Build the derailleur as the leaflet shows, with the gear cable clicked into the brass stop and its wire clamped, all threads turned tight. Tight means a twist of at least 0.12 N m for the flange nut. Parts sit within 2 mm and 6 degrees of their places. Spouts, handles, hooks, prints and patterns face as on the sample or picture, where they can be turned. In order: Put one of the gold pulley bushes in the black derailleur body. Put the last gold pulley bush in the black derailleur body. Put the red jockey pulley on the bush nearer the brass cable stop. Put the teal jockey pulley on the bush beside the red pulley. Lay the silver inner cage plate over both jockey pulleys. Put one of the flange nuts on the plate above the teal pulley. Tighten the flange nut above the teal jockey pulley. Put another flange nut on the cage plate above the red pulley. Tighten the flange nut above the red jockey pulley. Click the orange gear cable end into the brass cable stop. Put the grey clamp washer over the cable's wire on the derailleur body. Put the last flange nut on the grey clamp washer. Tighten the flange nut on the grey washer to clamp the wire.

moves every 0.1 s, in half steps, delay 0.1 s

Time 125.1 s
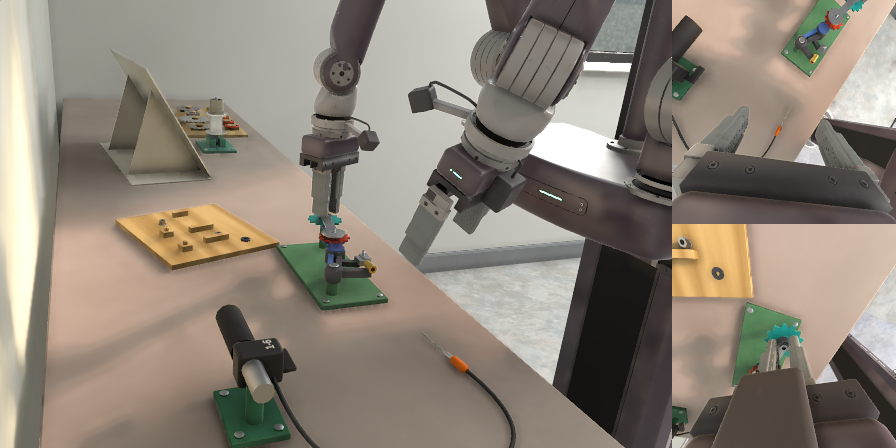C520 R502585501500600500546500589018e530465506 L532563416478590537569487572094e580454414

R502498501502388501500
R503500499500388500500
R502500501500390500500
R502498501499390502500
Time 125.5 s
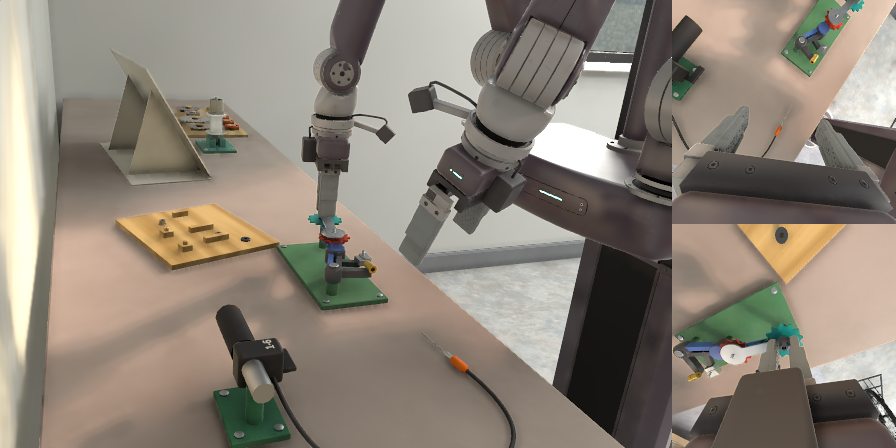C520 R502586501500600500468500595018e529465506 L532563416478590537569487572094e580454414

R502498501501388503500
R502498501502390501500
R502498501502390501500
R502498501500390500500
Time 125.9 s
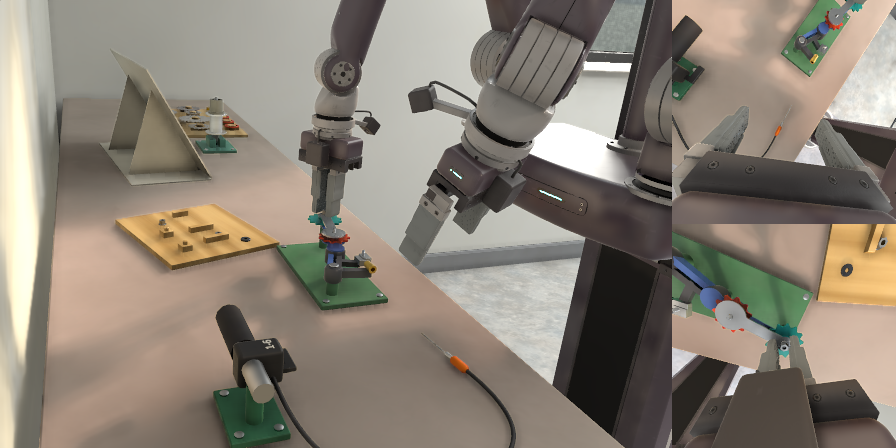C520 R502585501500600500409500542018e530464506 L532563416478590537569487572094e580454414

R502498501500390500500
R502498501502388501500
R502498501501390503500
R502498501499390502500
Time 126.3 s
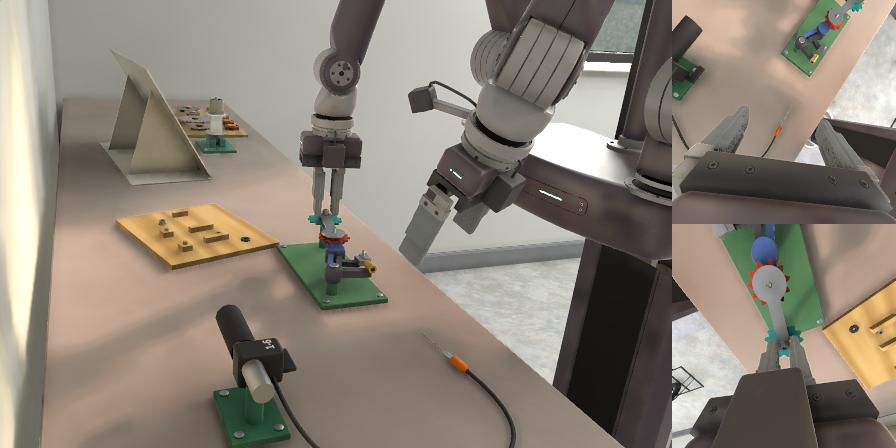C520 R502585501500600500407500464018e530464506 L532563416478590537569487572094e580454414

R502500501500398500500
R502500501502434501500
R502498501500474500500
R502498501500496500500
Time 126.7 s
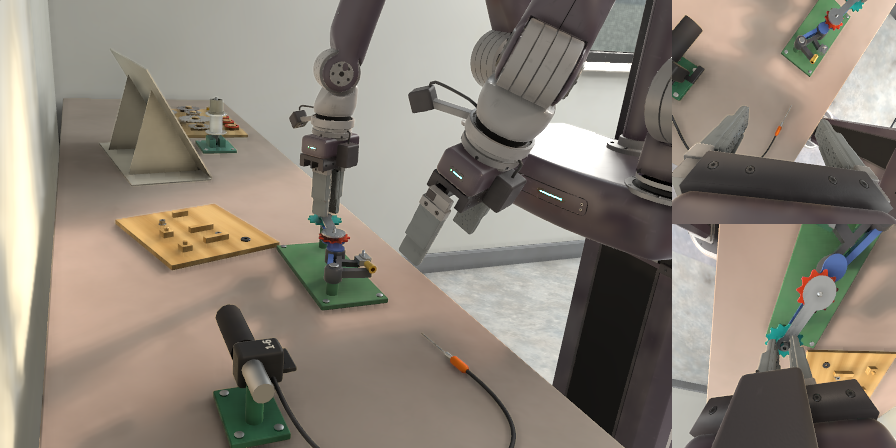C520 R502586501500600500443500418018e530465506 L532563416478590537569487572094e580454414

R502498501500500500482
hold
hold
hold
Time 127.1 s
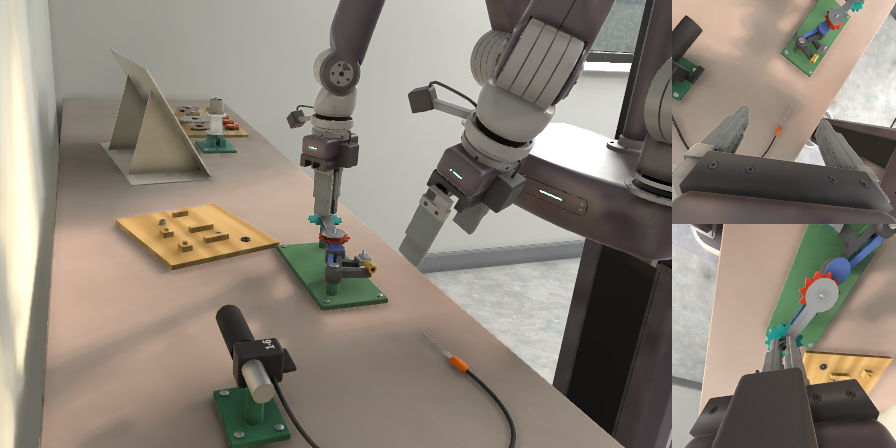C520 R502586501500600500443500418009e530465506 L532563416478590537569487572094e580454414

R504498501500508500500
R504498501500544500500
R502498501500586500500
R502498501500608500500
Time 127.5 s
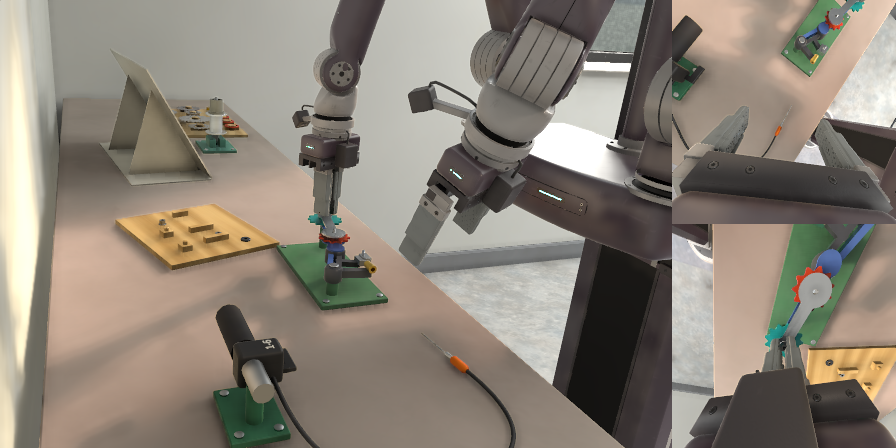C520 R502586501500600500421500439009e530465506 L532563416478590537569487572094e580454414

R502498501498610499500
R502498501498610499500
R502498501500612500500
R502498501500610500500
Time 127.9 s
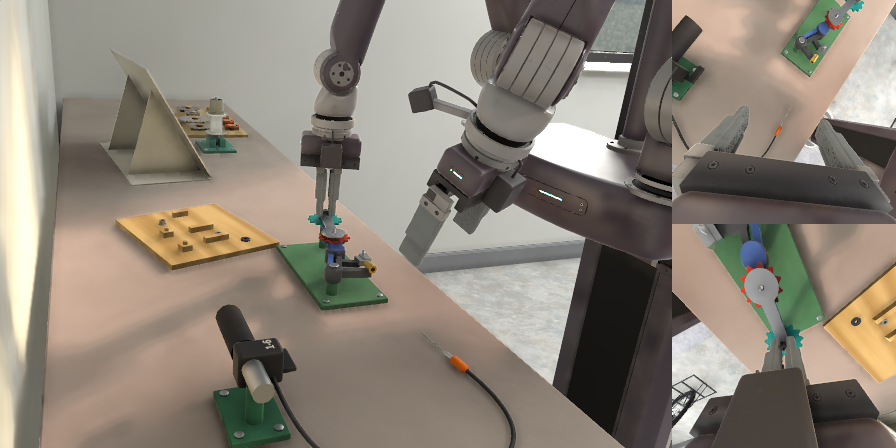C520 R502586501500600500401500515009e529465506 L532563416478590537569487572094e580454414

R502498501498610499500
R502498501498612499500
R502498501498612499500
R502498501500612500500
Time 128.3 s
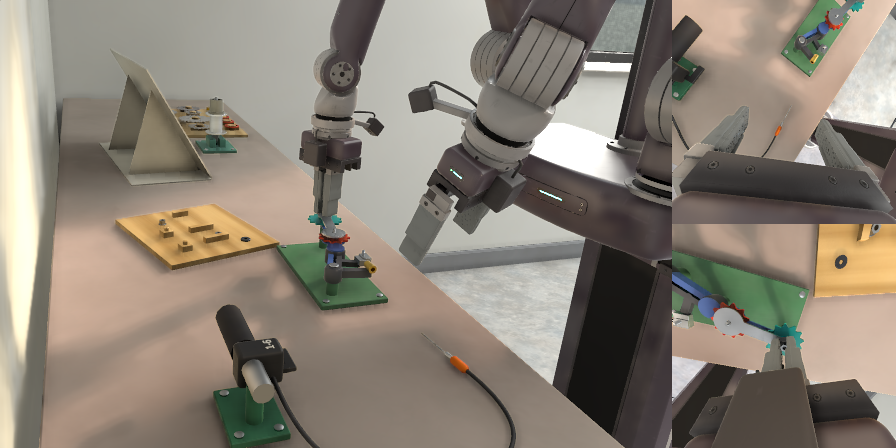C520 R502586501500600500442500582009e529464506 L532563416478590537569487572094e580454414

R502498501500612500500
R502498501498610499500
R502498501498610499500
R502498501498610499500
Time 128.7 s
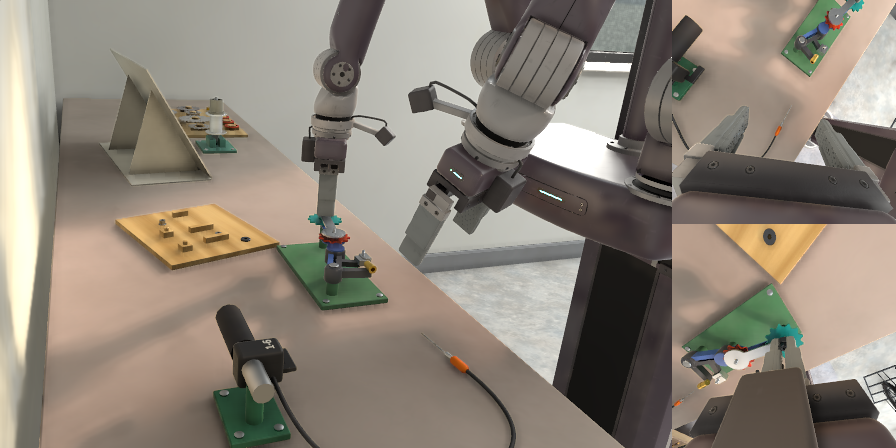C520 R502586501500600500519500598009e529465506 L532563416478590537569487572094e580454414

R504498501500612500500
R504498501500612500500
R504498501498610499500
R504498501498610499500
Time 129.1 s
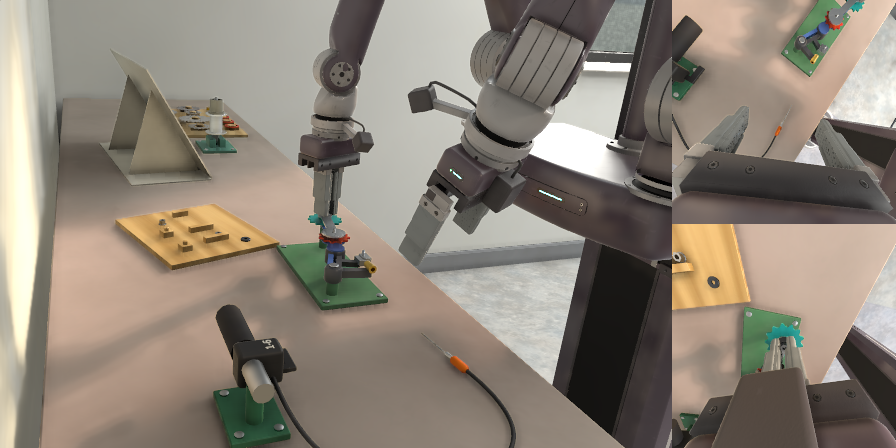C520 R502586501500600500584500554009e529464506 L532563416478590537569487572094e580454414

R504498501500610500500
R504498501500610500500
R504498501500610500500
R504498501498612499500
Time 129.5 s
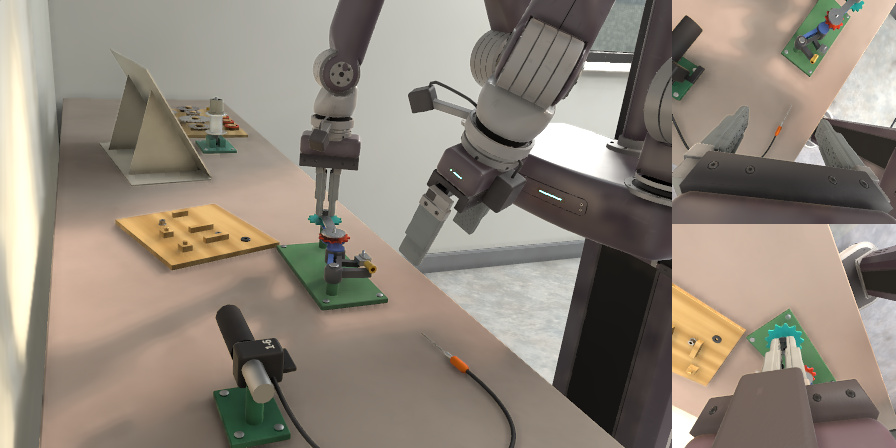C520 R502586500500600500597500478009e529464506 L532563416478590537569487572094e580454414

R504498501498612499500
R504498501500612500500
R504498501500602500500
R504498501500566500500
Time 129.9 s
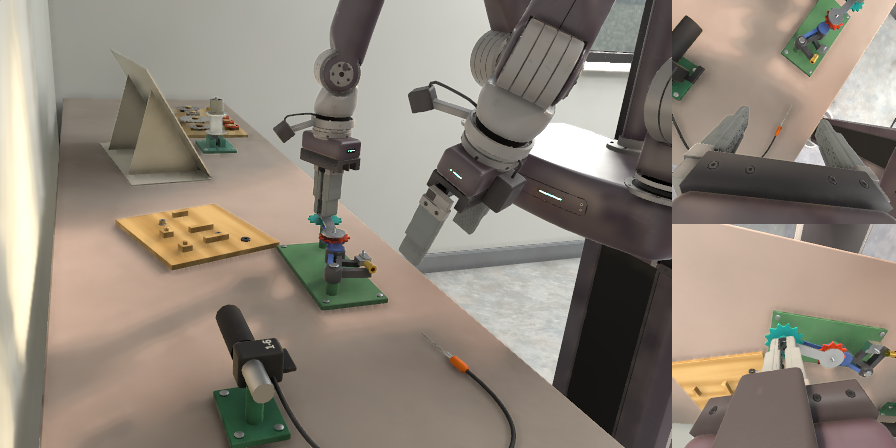C520 R502586501500600500553500415009e529464506 L532563416478590537569487572094e580454414

hold
hold
hold
R504498501501500498510
R504498501501500498509
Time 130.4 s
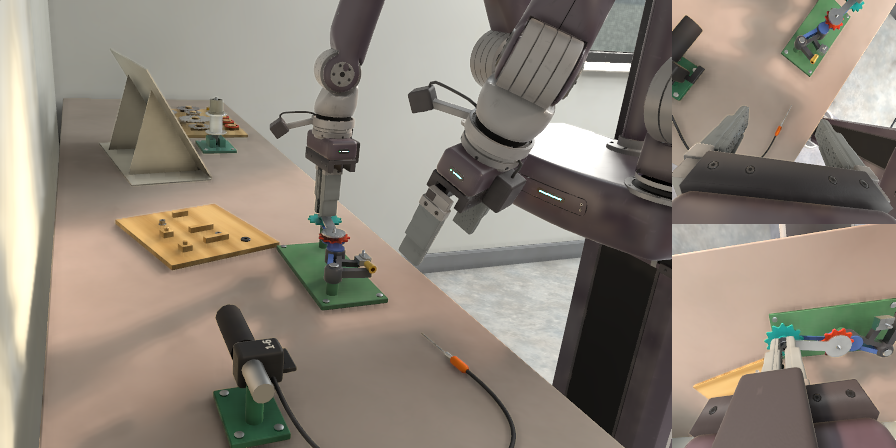C520 R502586501500600500542500409009e529464506 L532563416478590537569487572094e580454414

hold
hold
R500498500500474500500
R500498500499432502500
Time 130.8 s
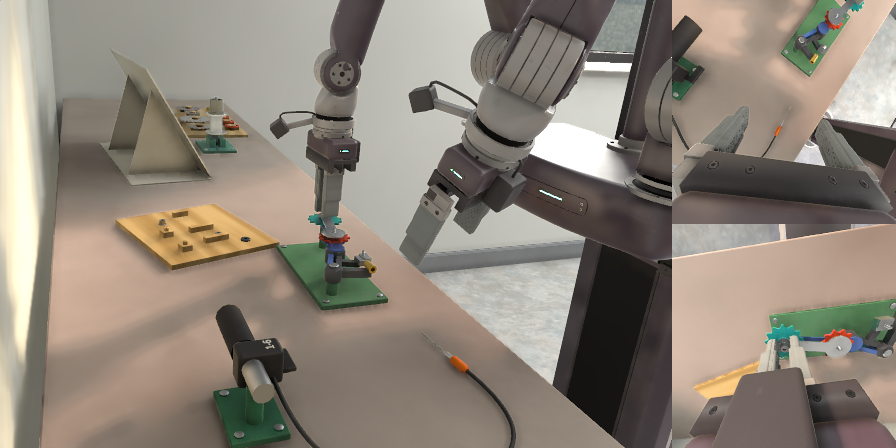C520 R502586501500600500544500410018e529464506 L532563417478590537569487572094e580454414

R502498501499400502500
R502500501500392500500
R502500501502390501500
R502498501502388501500
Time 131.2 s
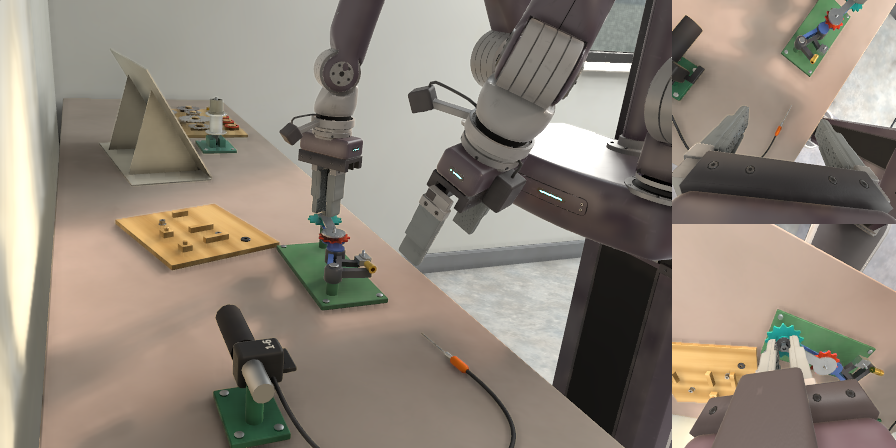C520 R502586501500600500591500459018e529465506 L532563416478590537569487572094e580454414

R504498500500388500500
R502498501500390500500
R502498501500390500500
R502498501500388500500
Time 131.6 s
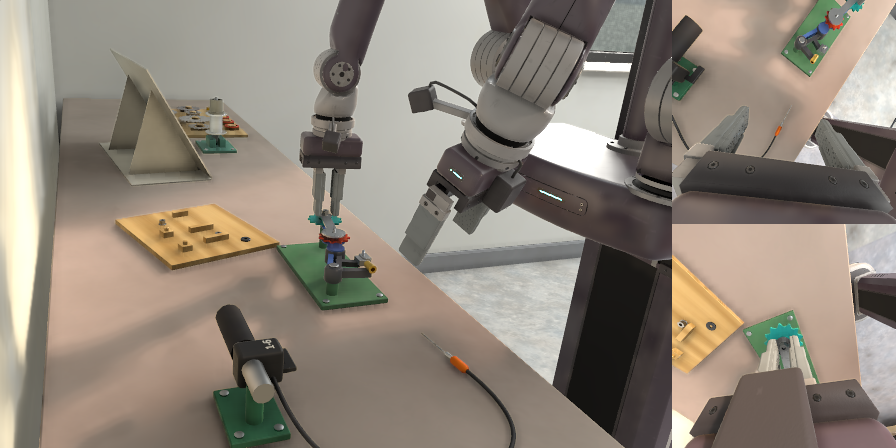C520 R502586501500600500593500538018e529464506 L532563416478590537569487572094e580454414

R502498501500388500500
R502498501502390501500
R502498501502390501500
R502500501500388500500
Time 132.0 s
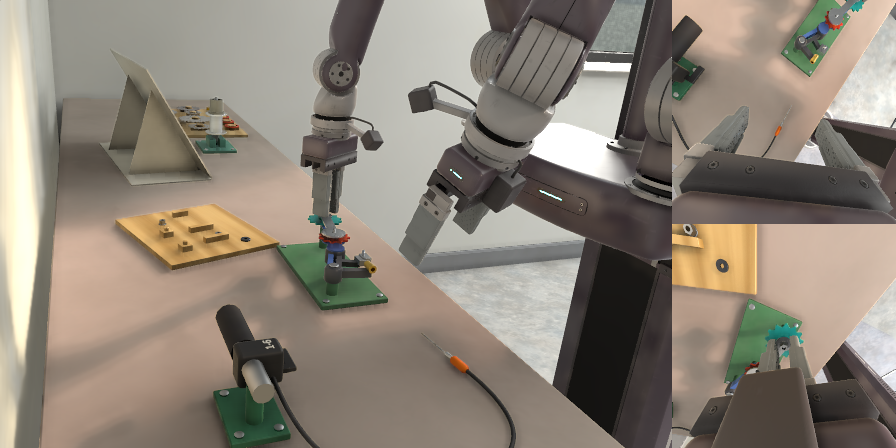C520 R502586501500600501537499593018e529464506 L532563416478590537569487572094e580454414

R502500501500388500500
R502498501499388502500
R502498501500390500500
R502498501502392501500
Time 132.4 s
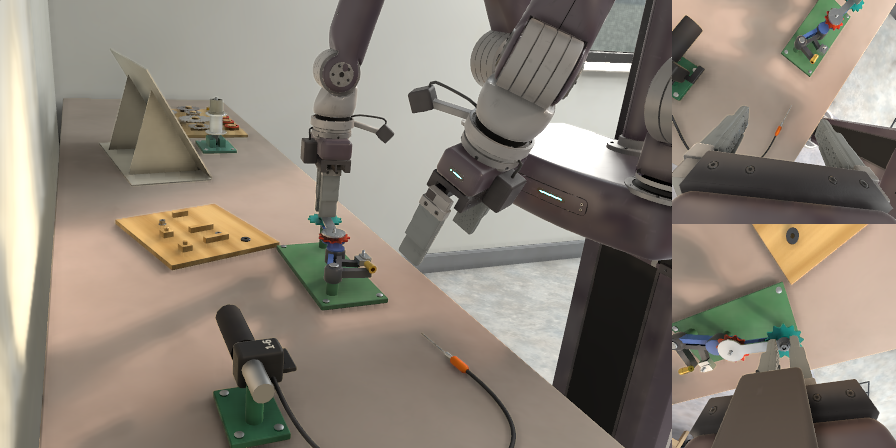C520 R502586501500600500458500591018e529464506 L532563416478590537569487572094e580454414

R502498501502390501500
R504498501500390500500
R502498501500388500500
R502498501501390503500
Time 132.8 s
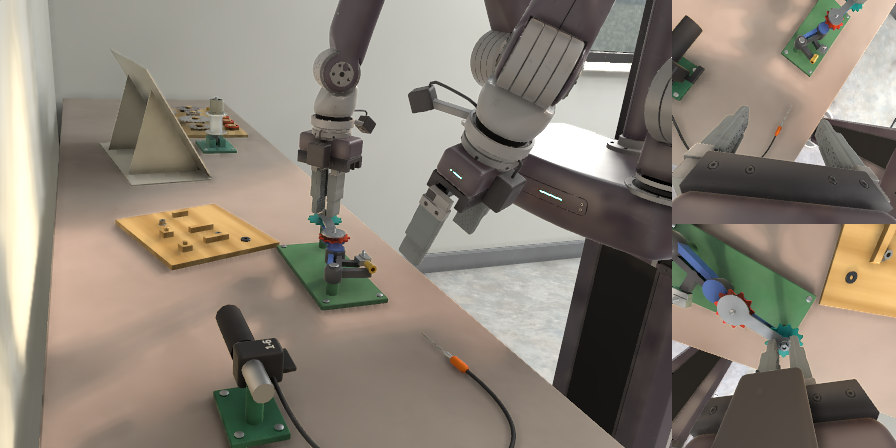C520 R502586501500600500406500533018e529464506 L532563416478590537569487572094e580454414

R502498501501390503500
R502500501500390500500
R502500501500388500500
R502498501502388501500
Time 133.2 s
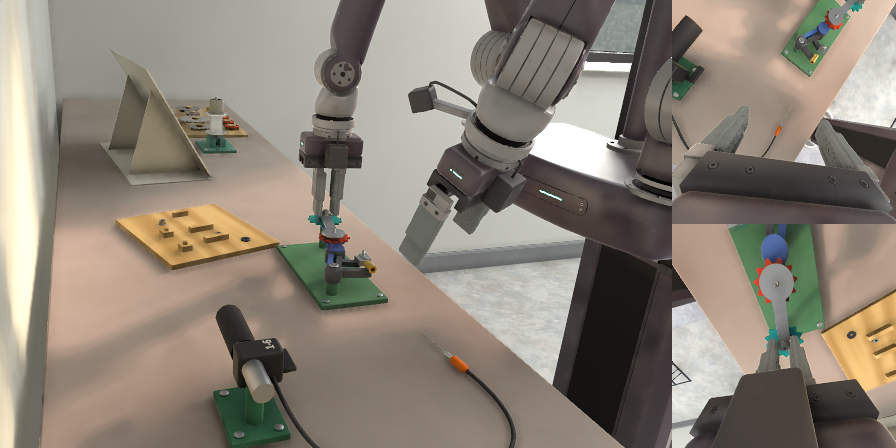C520 R502586501500600500411500455018e529465506 L532563416478590537569487572094e580454414

R502498501502414501500
R503498499500456500500
hold
R502498501
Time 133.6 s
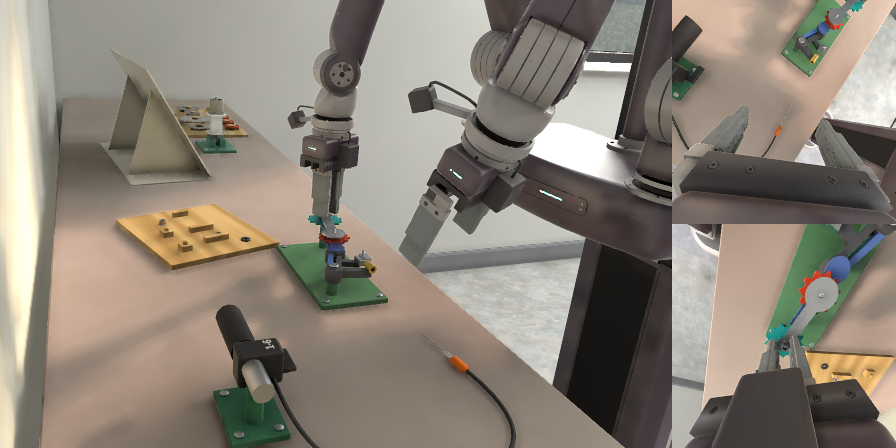C520 R502586500500600500443500418018e529464506 L532563416478590537569487572094e580454414

R502498501499502502482
hold
R502498501500500500500
hold
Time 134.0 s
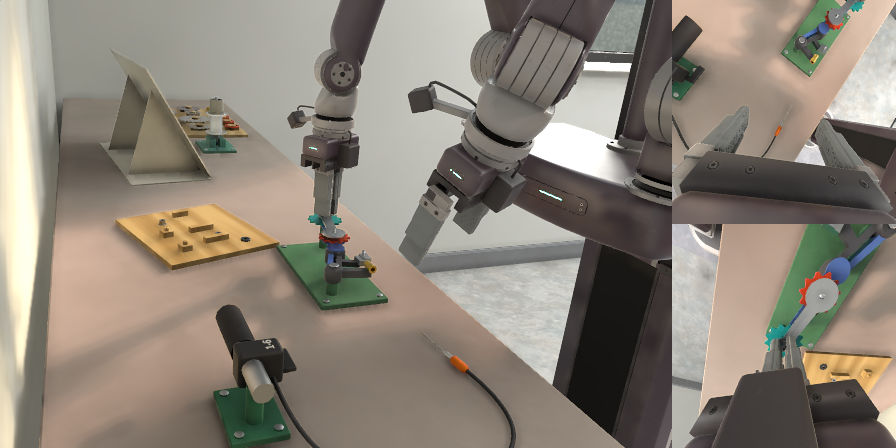C520 R502586500500600500443500418009e529464506 L532563416478590537569487572094e580454414

R502498501500524500500
R502498501500568500500
R502498501500598500500
R502498501498608499500
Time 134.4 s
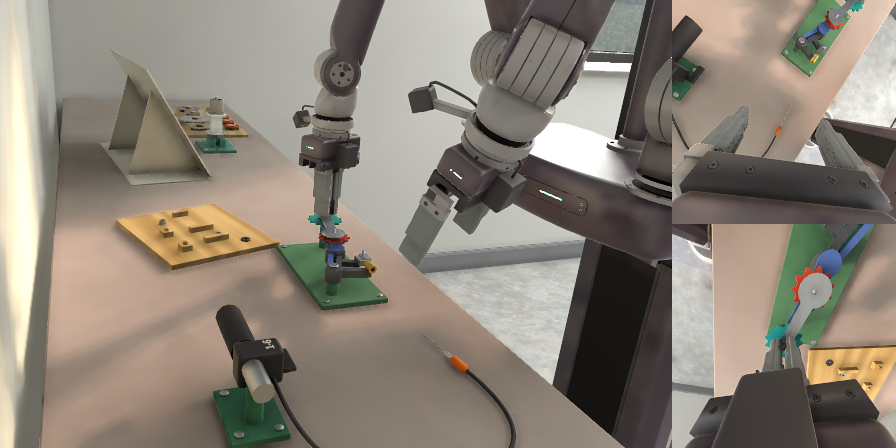C520 R502586500500600500420500440009e529464506 L532563416478590537569487572094e580454414

R502498501498610499500
R502498501500612500500
R504498501500612500500
R504498501498610499500
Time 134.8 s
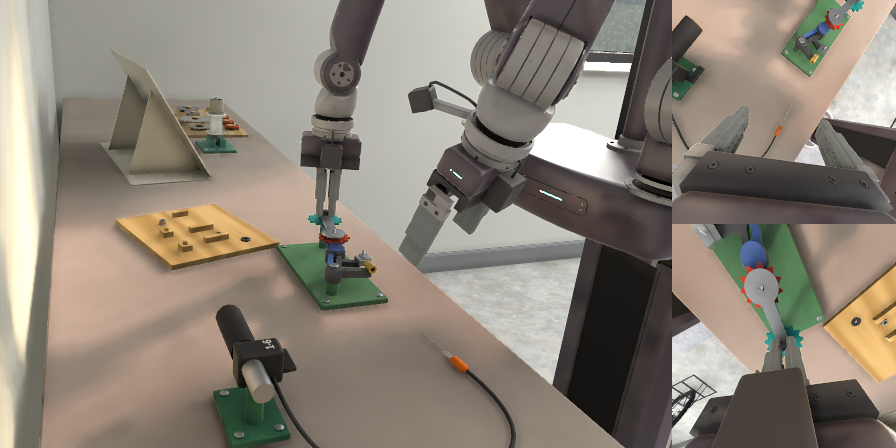C520 R502586500500600500401500515009e529464506 L532563416478590537569487572094e580454414

R504498501498610499500
R504498501498610499500
R504498501500612500500
R504498501500610500500
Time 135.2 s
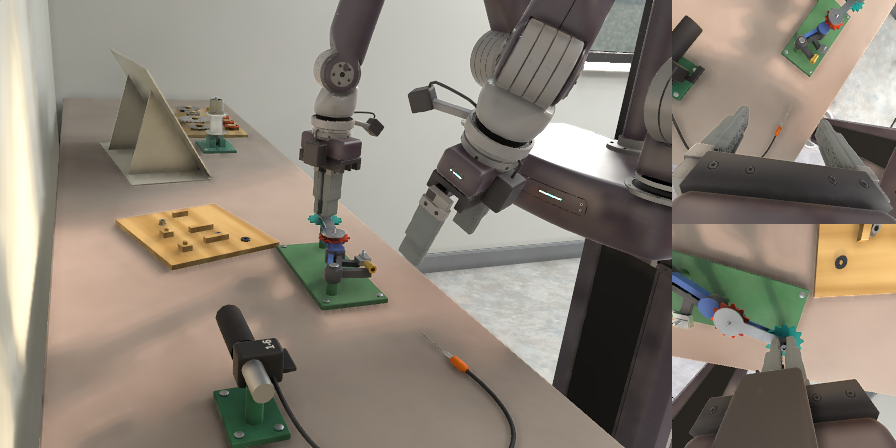C520 R502586500500600500442500581009e529464506 L532563416478590537569487572094e580454414

R504498501498612499500
R504498501498612499500
R504498501498612499500
R504498501499612497500
